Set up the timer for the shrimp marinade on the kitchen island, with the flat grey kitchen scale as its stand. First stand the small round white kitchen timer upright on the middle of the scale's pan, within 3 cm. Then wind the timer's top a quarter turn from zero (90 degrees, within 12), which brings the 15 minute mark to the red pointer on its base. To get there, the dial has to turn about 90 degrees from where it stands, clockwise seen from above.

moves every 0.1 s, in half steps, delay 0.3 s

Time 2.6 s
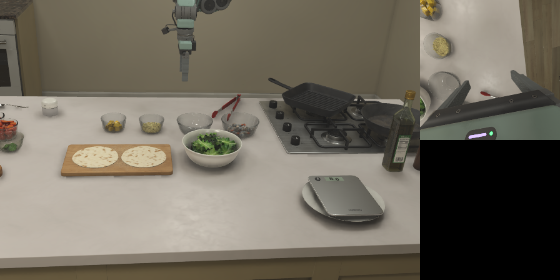C526 R481671736500600500487500599110e477598791

hold
B500502498
B498507494
B496515487
B495524480
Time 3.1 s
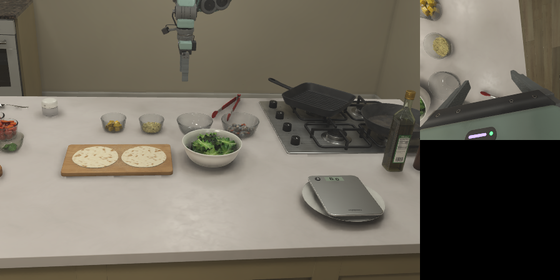C526 R480671736500600500488500599110e477598791

B494531474
B493537469
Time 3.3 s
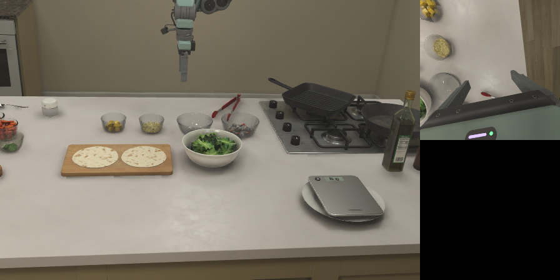C526 R479671735500600500489500599110e477598789

B492544463
B491550458
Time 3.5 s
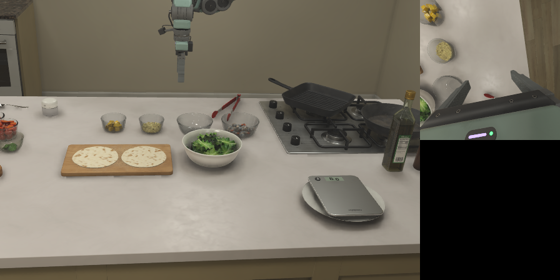C526 R474671730500600500494500600110e475598786

B490555454
B489559450
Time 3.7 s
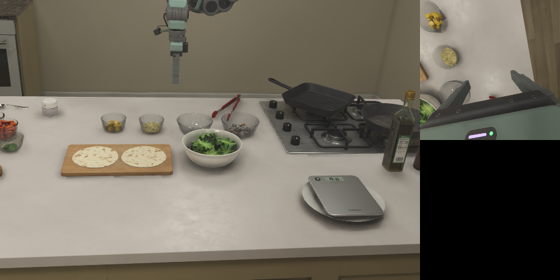C526 R470671727500600500498500600110e473598781

B489563446
B488566444
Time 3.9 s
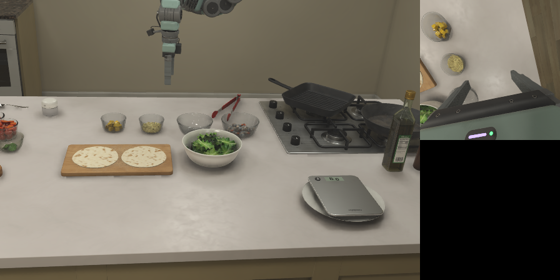C526 R463671721500600500505500600110e469598775

B488568442
B488570441
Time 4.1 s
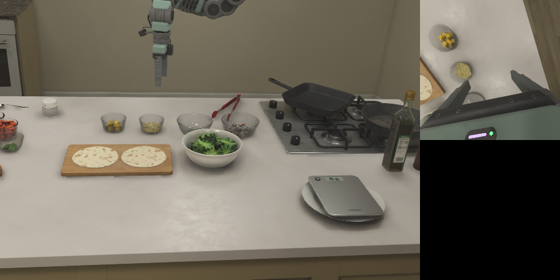C526 R455671715500600500513500599110e465598769

B488570441
B488570441
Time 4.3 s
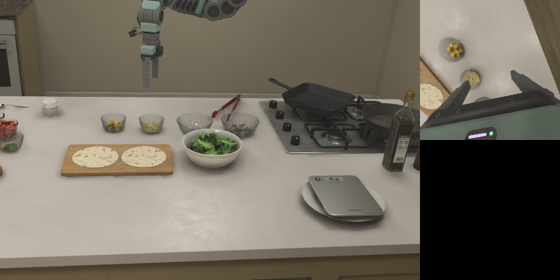C526 R445671710500600500522500598110e460598763

B489569442
B489566444
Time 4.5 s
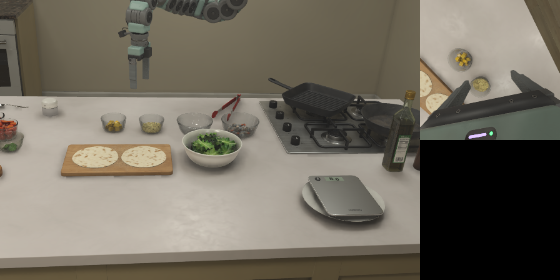C526 R434671705500600500531500595110e454598756

B489563447
B489559450
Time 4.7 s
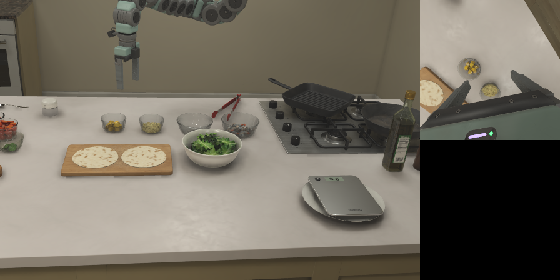C526 R423671702500600500539500592110e447598751

B490555453
B491550457
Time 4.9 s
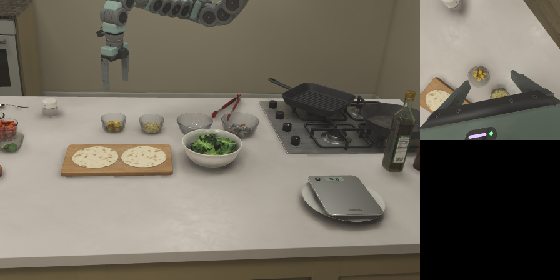C526 R410671699500600500548500588110e441598746

B492544463
B493538468
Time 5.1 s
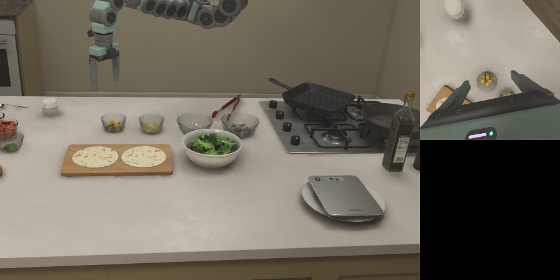C526 R404671698500600500553500585110e435598742

B494531474
B495523480
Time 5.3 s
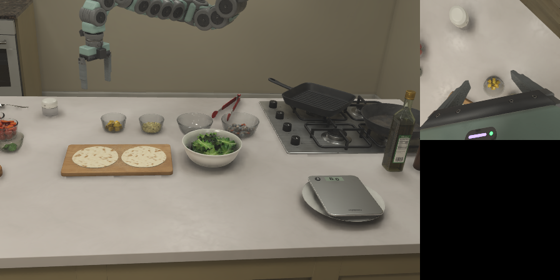C526 R394671697500600500559500581110e430598740

B495515486
B496507493
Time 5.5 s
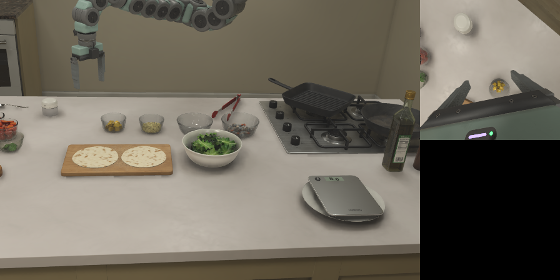C526 R389671697500600500562500579110e426598738

hold
hold
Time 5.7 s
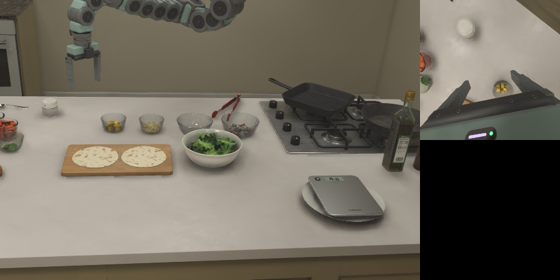C526 R388671697500600500563500578110e425598737

hold
hold
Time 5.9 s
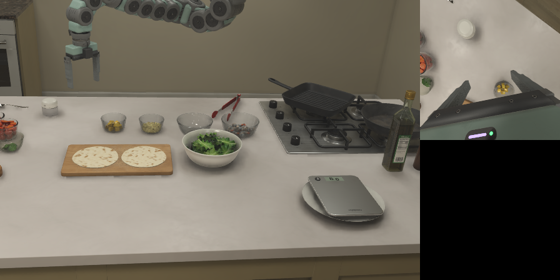C526 R388671697500600500563500578110e425598737

R473502510500488504500
R444506523503476506500
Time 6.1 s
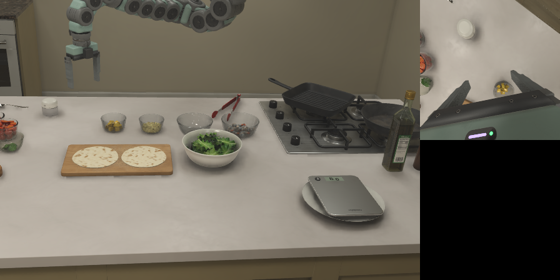C526 R388671697500600500563500578110e425598737

R422512531503470508500
R418516531503466510500
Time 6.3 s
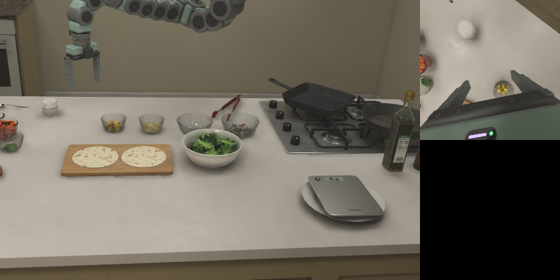C526 R386671698499600500561500580110e424598737

R417520533503464512500
R414522531503462514500
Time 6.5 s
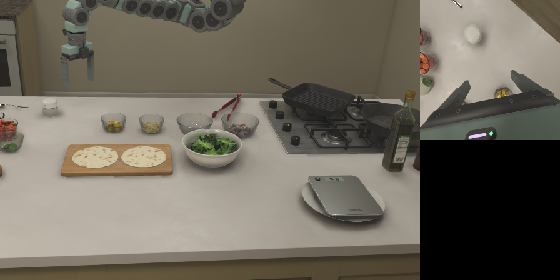C526 R378672701497600501552501585110e421597737

R416526531505462514500e470554503
R416530529505464514500e472566504
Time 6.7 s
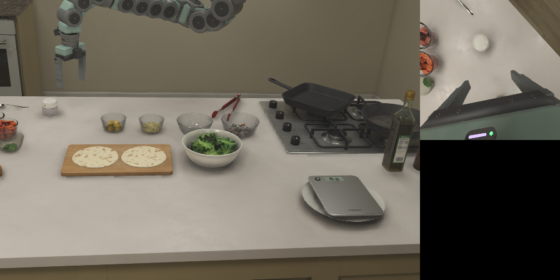C526 R369675705494600501540502591110e418597737

R424538529503466512500e472552502
R432536526503468510500e478538502
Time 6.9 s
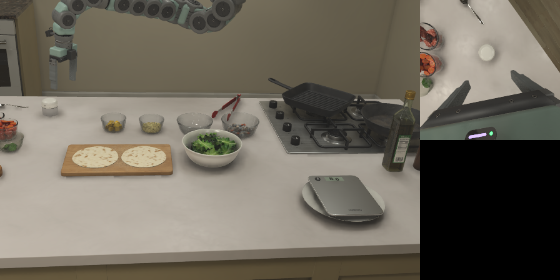C526 R361677708489599502527501596110e414601737

R449534516503474510500e486540499
R471534511503482508500e496538502
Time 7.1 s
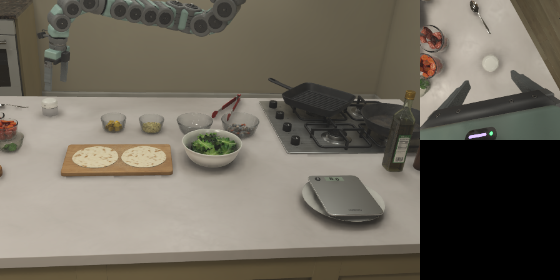C526 R353681711486599501515501599110e411606737

R484518505503490506500
R492508503
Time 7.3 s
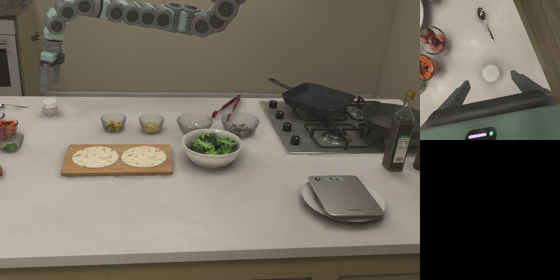C526 R347685713483599500505501600110e409610737

hold
hold
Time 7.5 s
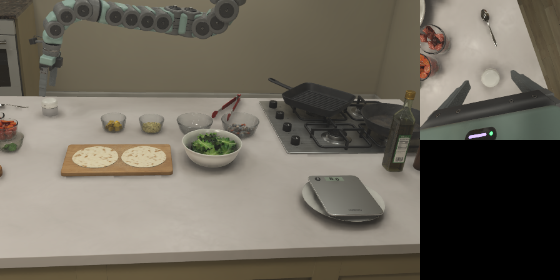C526 R346687714481598501501500600110e409612738

hold
R502532496498500500476
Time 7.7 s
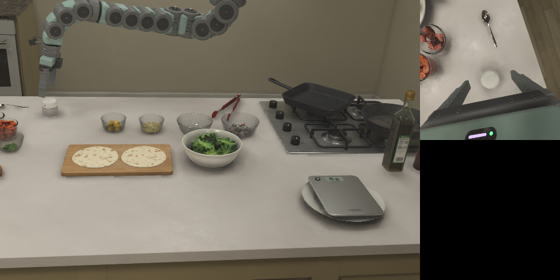C526 R345687714481598501501500600110e409612737

R503564494
R506582496
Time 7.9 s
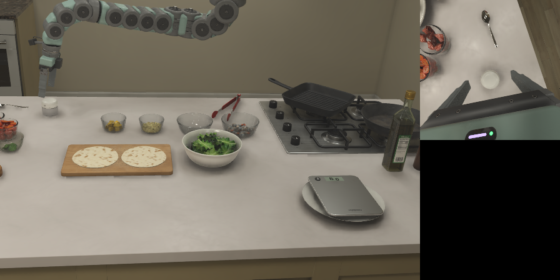C526 R345687714481598501501500600110e409612737

R504576496
R500560500
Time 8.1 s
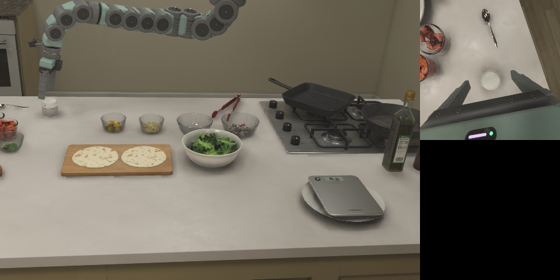C526 R346696713481598500501500600103e409616737

R500542500
R500520500
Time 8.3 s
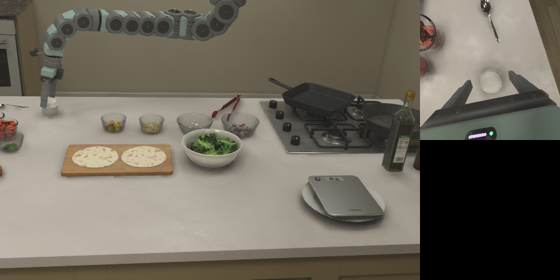C526 R346703713481598500501500600086e409621737

R500506498
R498500498
